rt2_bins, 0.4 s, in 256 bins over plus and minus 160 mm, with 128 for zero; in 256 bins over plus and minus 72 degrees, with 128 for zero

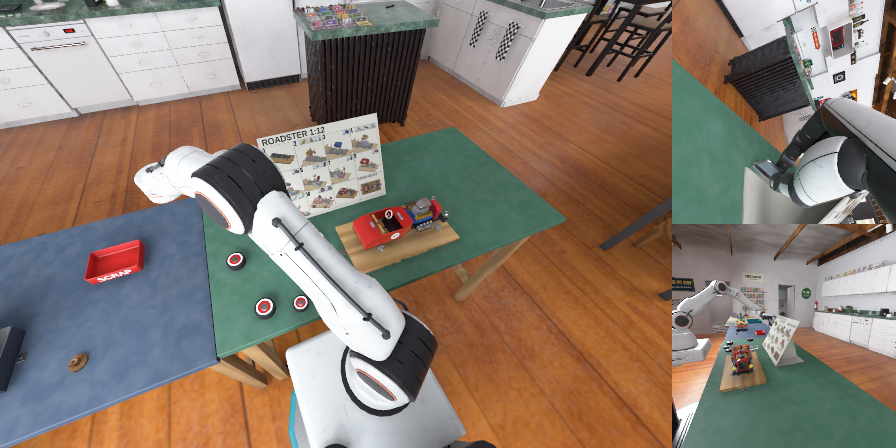R 741 155 113, 0 -59 -81, 89 -37 27, 0, tips 21 59 177, 24 77 178, 9 62 91, -14 59 81, -31 59 73. Base. Camera 11 128 733, 56 -24 -79, -39 -92 0

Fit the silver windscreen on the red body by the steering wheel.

0 52 128 169 97 155 140 255 128 128 128 128 128 128 128 129 128 128 129 128 128 128 128 128 128 128
